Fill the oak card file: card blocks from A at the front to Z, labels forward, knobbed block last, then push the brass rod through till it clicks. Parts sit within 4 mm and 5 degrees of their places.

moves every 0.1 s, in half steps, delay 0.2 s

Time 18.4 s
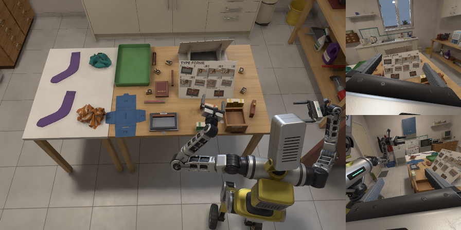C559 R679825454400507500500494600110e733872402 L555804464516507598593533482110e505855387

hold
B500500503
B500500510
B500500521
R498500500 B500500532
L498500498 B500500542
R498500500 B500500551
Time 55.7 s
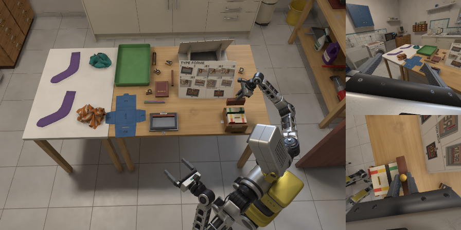C559 R608869510458591500498500600019e680854472 L498804364433507574571533562110e527855277

R501524490
R503512488
R502506482
R500500480
R500500478
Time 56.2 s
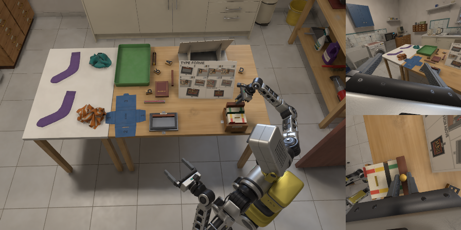C559 R608877507458591500498500600019e684858469 L498804364433507574571533562110e527855277

R500498482
R500498486
R493500493499500490500
R488502497498500482500
R484504498
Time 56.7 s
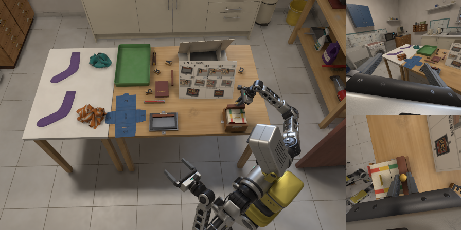C559 R608877503458591500498499600019e687858468 L498804364433507573571533562110e527855277

R488510497
R496514498498500504500
R502516500499500508500
R508524501499500512500
R510532503499500512500
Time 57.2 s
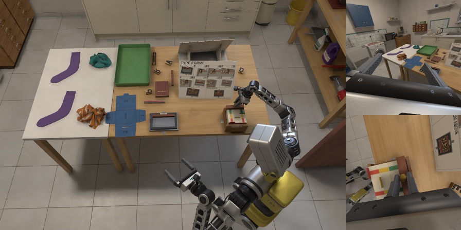C559 R606879503465594500498499600019e682859470 L498804364433507573571533562110e527855277

R508532501
R504526502
R502520500
R502514500
hold
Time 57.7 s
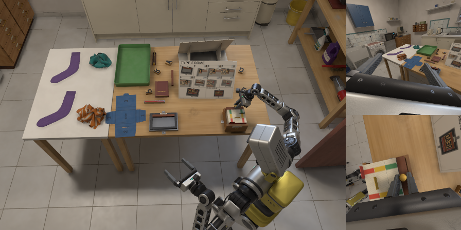C559 R608886503458591499498500600019e688861467 L498804364433507574571533562110e527855277

hold
R500502500500500500510
R500502500500500500509
R500498500
R500484500
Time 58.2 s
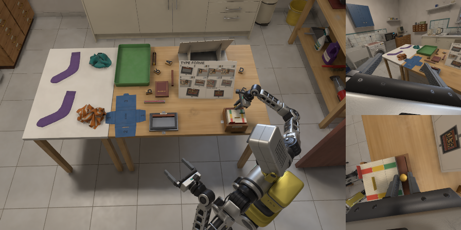C559 R608888503458591500499500600029e689862466 L498804364433507573571533562110e527855277

R500466500
R502448500
R508438501500504500500
R531440509500522500500
R554448516500542500504
